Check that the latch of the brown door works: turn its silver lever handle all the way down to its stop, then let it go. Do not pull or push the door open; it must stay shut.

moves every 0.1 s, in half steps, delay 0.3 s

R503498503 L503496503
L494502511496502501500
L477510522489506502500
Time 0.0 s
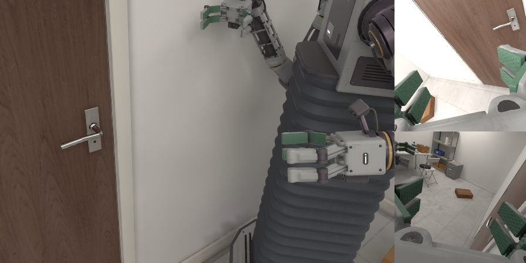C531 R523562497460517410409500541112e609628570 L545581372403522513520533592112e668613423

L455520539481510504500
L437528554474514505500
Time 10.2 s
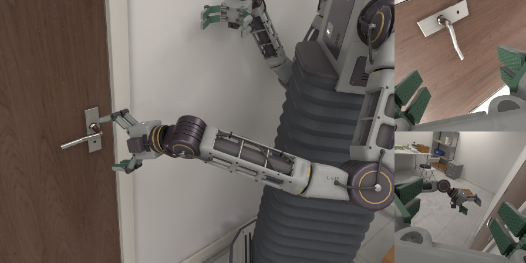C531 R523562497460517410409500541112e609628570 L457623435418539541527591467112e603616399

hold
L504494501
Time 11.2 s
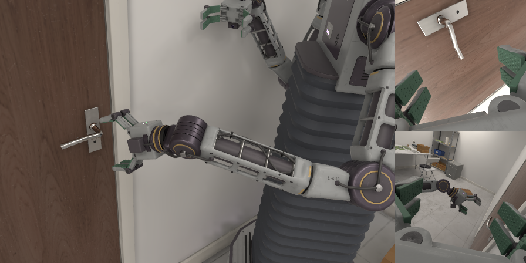C531 R523562497460517410409500541112e609628570 L457623435418539541527591467112e604616399

hold
hold
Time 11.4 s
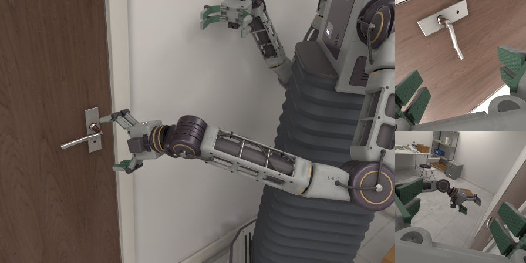C531 R523562497460517410409500541112e609628570 L457623435418539541527591467112e604616399

hold
hold
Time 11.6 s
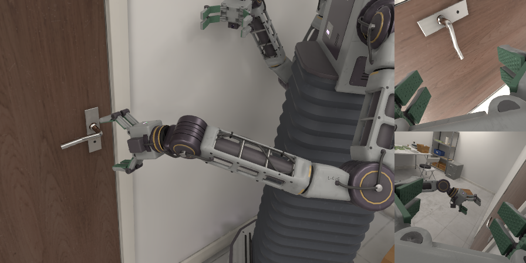C531 R523562497460517410409500541112e609628570 L457623435418539541527591467112e604616399

done
